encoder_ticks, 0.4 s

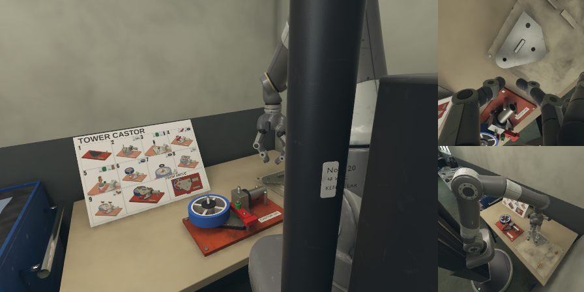R joints -1 13 -1 109 -18 68 106, 540 1 116, 0 0 -100, -57 -82 0, 20, tips 0 -23 176, 30 125 157, 0 20 178, -30 121 161. Torso joints 678. Base. Camera -244 256 435, 95 -7 -31, -9 -99 -6
2041,2196,2040,3286,1839,2827,3251,20,0,-23,176,30,125,157,0,20,178,-30,121,161,678,0,0,2048

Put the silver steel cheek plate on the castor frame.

2068,2268,1997,3221,1860,2815,3508,21,0,-23,176,30,125,157,0,21,178,-30,124,157,678,0,0,2048
